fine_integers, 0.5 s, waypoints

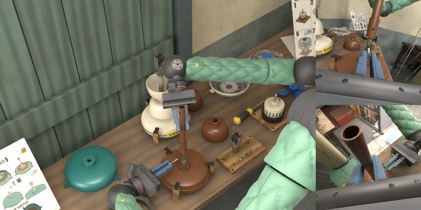R 500 401 283, -77 28 -58, 34 94 0, 20. L 492 470 125, 18 -98 0, -98 -18 0, 9. Camera -432 891 1440, 65 -28 -70, -45 -89 -6
50024,40148,28288,-3760,-21614,-1948,2027,49237,47015,12547,13437,-11132,13446,879

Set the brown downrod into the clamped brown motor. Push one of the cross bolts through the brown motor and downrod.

50223,40037,28488,-3799,-21612,-1961,0,49349,46726,12547,13433,-11111,13423,0
